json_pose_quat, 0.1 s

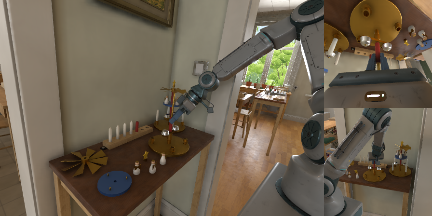R 550 -5 128, 44 37 -82, -64 77 0, 13. Base. Camera 103 500 369, 69 -67 -27, -67 -73 9
{"arm": {"position": [0.550, -0.005, 0.128], "rotation": [0.284, -0.322, 0.897, 0.103], "gripper": 0.013}, "base": [0.000, 0.000, 0.000]}

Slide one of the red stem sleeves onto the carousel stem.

{"arm": {"position": [0.550, -0.005, 0.124], "rotation": [0.283, -0.322, 0.897, 0.102], "gripper": 0.000}}
